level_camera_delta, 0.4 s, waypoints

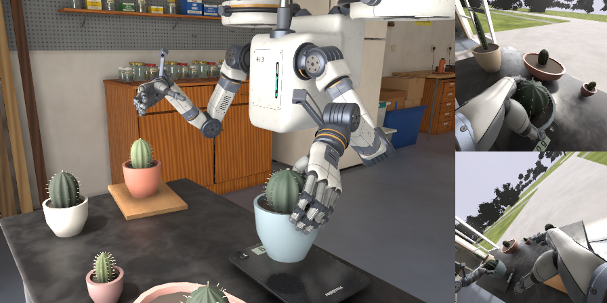R -176 150 1084, 60 23 -77, -79 1 -62, 96, tips 15 -12 123, 21 106 124, 4 106 125, -13 107 122, -28 104 102. L 104 279 655, -63 77 -6, -10 0 100, 96, tips 13 8 122, 21 -117 116, 3 -115 120, -13 -113 118, -28 -110 98. Camera 420, 0 26 96, 100 -1 0

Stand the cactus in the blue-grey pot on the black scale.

R500500501 L526524486500493499498t504465502i500516506m501515502r501507502l500499499
